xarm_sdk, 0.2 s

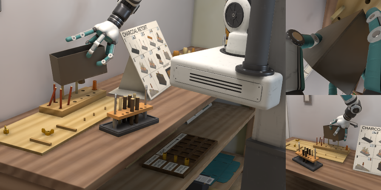R 715 -41 191, 18 61 -77, -96 28 0, 72, tips 0 -47 146, 91 -29 145, 26 33 146, -27 34 146, -98 -32 141. Base. Camera -531 1188 580, 60 -75 -29, -77 -64 6
arm.set_servo_cartesian([715.4, -41.4, 191.0, 179.8, 39.3, -106.6])
arm.set_gripper_position(389)
arm.move_thumb(0.0, -46.9, 146.3)
arm.move_index(90.7, -28.9, 144.6)
arm.move_middle(26.4, 33.3, 146.1)
arm.move_ring(-26.8, 33.8, 146.0)
arm.move_little(-97.9, -32.0, 141.3)
base.move(0.0, 0.0, 0.0)

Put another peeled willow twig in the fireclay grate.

arm.set_servo_cartesian([715.9, -42.3, 195.0, 180.0, 40.0, -106.5])
arm.set_gripper_position(307)
arm.move_thumb(0.0, -9.8, 130.2)
arm.move_index(89.1, -28.6, 145.4)
arm.move_middle(26.3, 10.3, 139.1)
arm.move_ring(-25.8, 3.8, 134.0)
arm.move_little(-100.7, -32.7, 139.7)
